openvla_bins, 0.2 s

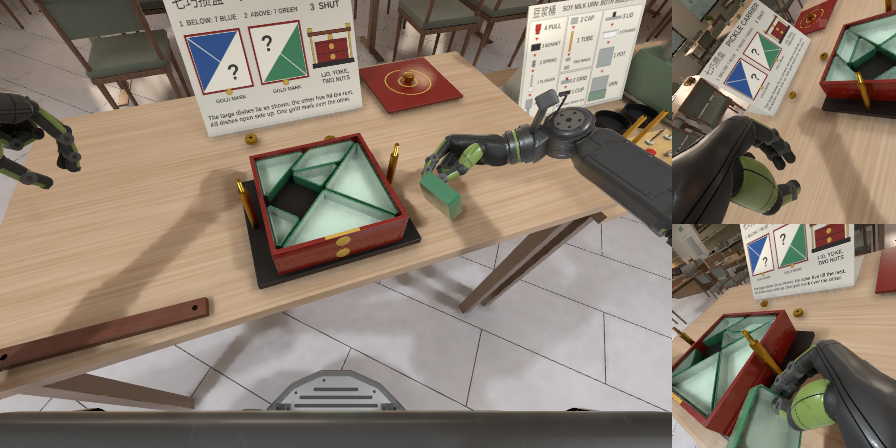R 180 -84 560, -71 70 14, -51 -63 59, 0, tips 14 39 124, 23 52 126, 6 53 126, -10 42 56, -22 42 51. L -367 -70 383, 0 57 82, -37 76 -53, 19, tips 15 -30 124, 24 -64 125, 7 -64 126, -10 -40 66, -22 -39 60. Base. Head 0 55. Camera 498, 0 -57 -82

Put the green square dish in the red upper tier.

132 122 131 136 154 117 0 128 128 128 128 128 128 128 128 128 128 128 128 128 128 128 128 128 128 128 128 128 49 128 128 128 128 128 128 128 128 128 128 128 128 128 128 128 128 128 128 128 128
